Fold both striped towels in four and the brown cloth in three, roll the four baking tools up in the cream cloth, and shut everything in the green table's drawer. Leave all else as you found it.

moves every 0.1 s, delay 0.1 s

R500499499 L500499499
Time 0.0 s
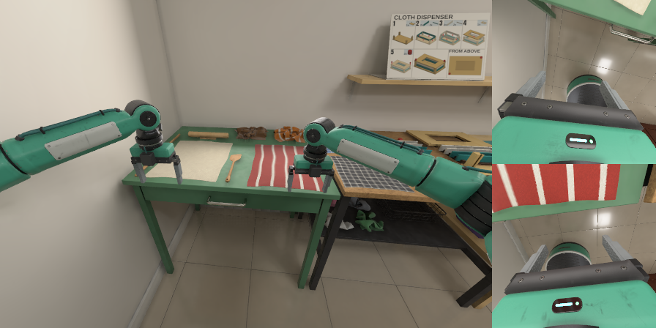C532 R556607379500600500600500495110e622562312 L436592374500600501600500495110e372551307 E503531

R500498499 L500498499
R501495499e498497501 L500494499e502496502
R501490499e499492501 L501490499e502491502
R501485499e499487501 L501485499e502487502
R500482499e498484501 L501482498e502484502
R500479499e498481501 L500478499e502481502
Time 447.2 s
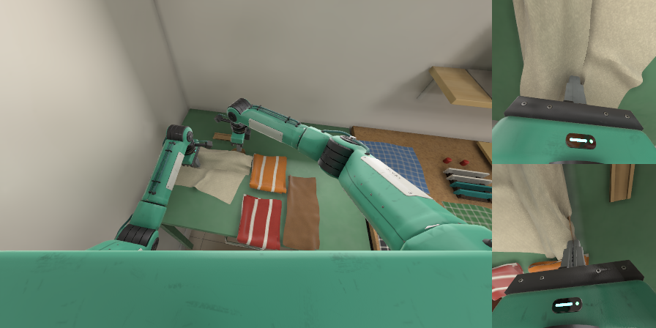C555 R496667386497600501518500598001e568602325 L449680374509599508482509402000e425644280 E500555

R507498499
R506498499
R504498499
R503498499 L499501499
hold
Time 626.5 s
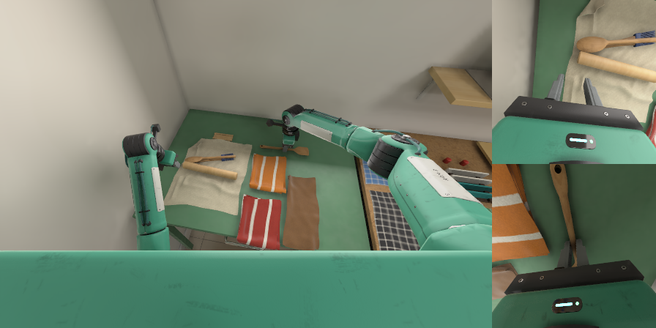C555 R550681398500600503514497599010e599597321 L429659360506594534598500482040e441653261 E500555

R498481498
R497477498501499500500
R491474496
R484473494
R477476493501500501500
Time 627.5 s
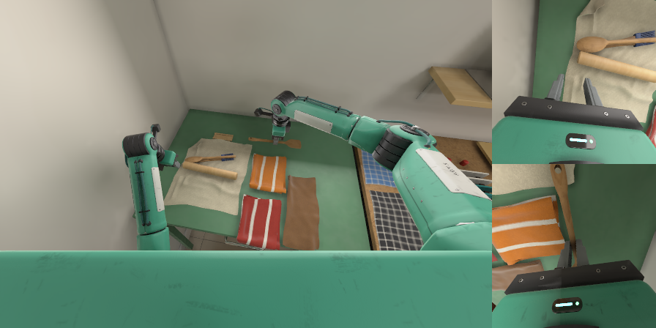C555 R535662393499600505513495599010e599590324 L429659360506594534598500482040e441653261 E500555

R468495490500500501500e482502505
R468497490500500501500e480503505
R467499489501499501500e481503504
R467499490501499501500
R467499490
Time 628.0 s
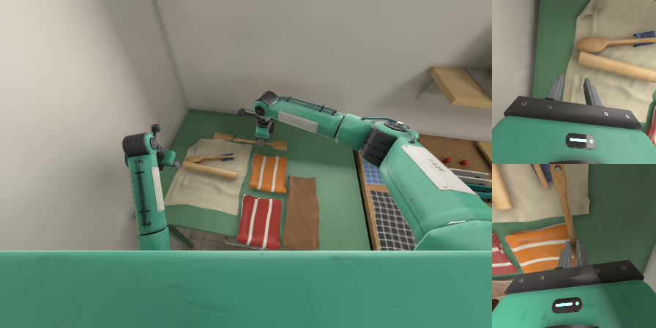C555 R518660388497600506513494599010e591590327 L429659360506594534598500482040e441653261 E500555

R468499490500500501500
R468499491501500502500
R468499491
R468499490
R468499490
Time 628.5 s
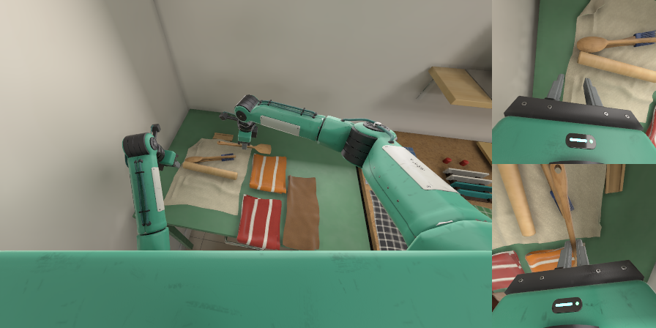C555 R500660384495600507512493599010e580593328 L429659360506594534598500482040e441653261 E500555

R468499491501500501500e474499503
R467498491
R468498491501499501500
R468499490
R469502490501500501500
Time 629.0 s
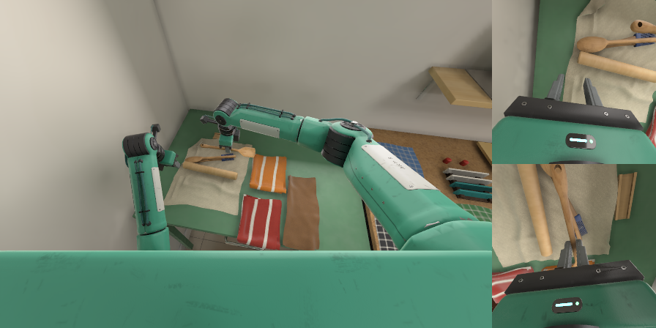C555 R483660379494599508512493599010e567593329 L429659360506594534598500482040e441653261 E500555

R471505491
R478511493500500501500
R484514494
R490514496
R493509497
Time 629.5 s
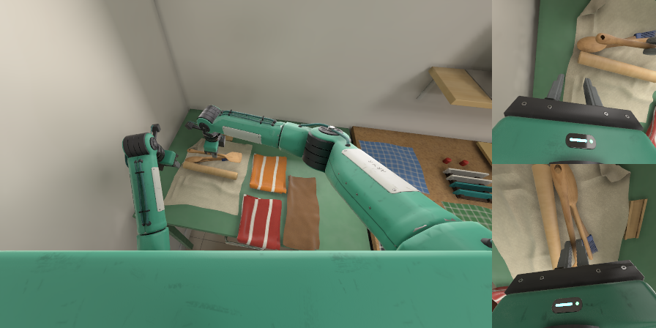C555 R469665376493599508512493599010e555596327 L429659360506594534598500482040e441653261 E500555

R497504498
hold
hold
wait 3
R502499499
hold
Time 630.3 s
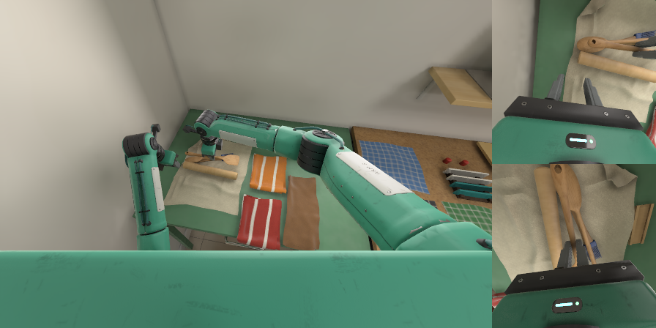C555 R467667375493599509512492599010e552597326 L429659360506594534598500482040e441653261 E500555

hold
hold
R501501498
R501503497
R501506497500499500500
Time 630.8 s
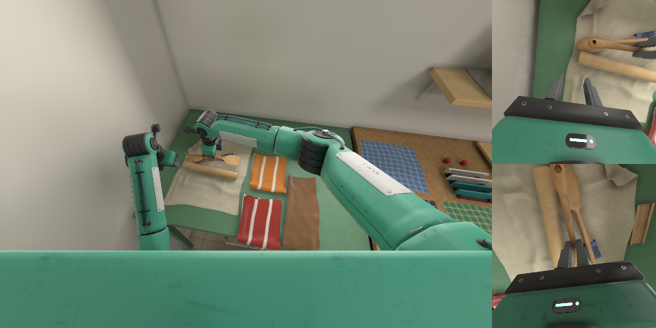C555 R467668375493599508512492599010e552597326 L429659360506594534598500482040e441653261 E500555

R501507497499499500500
R501508497
R501508497
R501507497500499500500
R501504498
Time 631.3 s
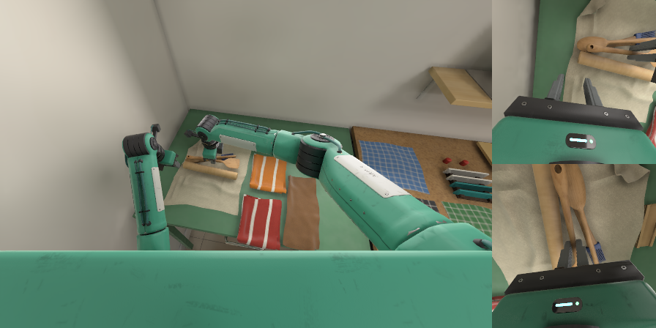C555 R467673374493599507510494599010e551600325 L429659360506594534598500482040e441653261 E500555

R501502498
hold
hold
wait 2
R500501500
R500503500
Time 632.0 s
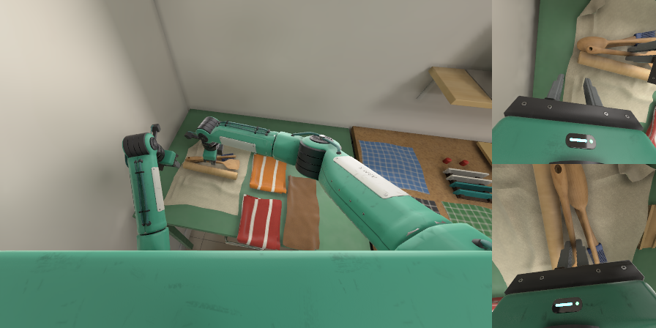C555 R467674374493599507510494599010e551600324 L429659360506594534598500482040e441653261 E500555

R500503499
R501503499
R501503499
R501503499499500501500
R501502499
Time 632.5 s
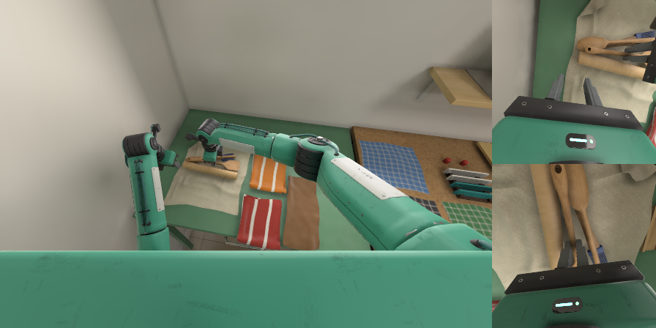C555 R467677374492599507510494599010e550601324 L429659360506594534598500482040e441653261 E500555

R501502499500500500500e497498500
R501503499
R500503499
R500503499
R501502499
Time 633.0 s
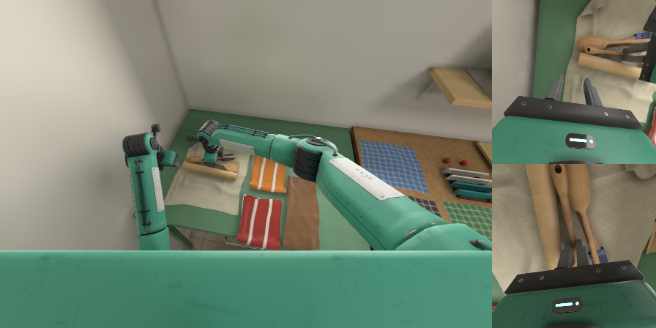C555 R467679374492600506510494599010e549602323 L429659360506594534598500482040e441653261 E500555

hold
hold
hold
hold
R501499499500500500508
hold
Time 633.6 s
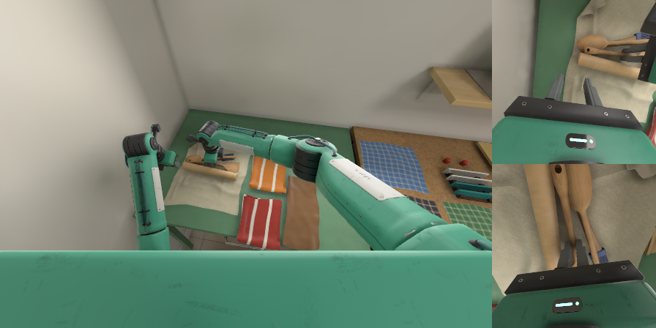C555 R467679374492600506510494599010e549602323 L429659360506594534598500482040e441653261 E500555

hold
hold
hold
hold
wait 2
R500494499 L501498501500502501504
